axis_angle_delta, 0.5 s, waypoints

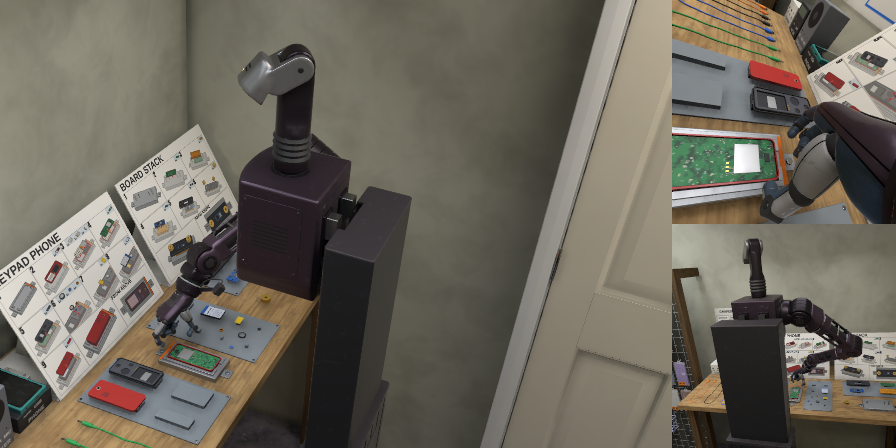R 333 -83 893, -17 9 -98, 55 84 -1, 36, tips 12 6 94, 13 73 95, 5 36 63, -9 34 55, -18 33 50. Base. Camera -373 1086 2077, 25 -81 -53, -93 -34 9

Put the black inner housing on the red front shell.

position: 5.0 10.5 0.2; rotation: 0.05 0.09 1.00 33.5; gripper: 3.6; thumb: 0.0 0.0 0.0; index: 0.0 0.0 0.0; middle: 0.0 0.0 -0.1; little: 0.1 0.0 0.0
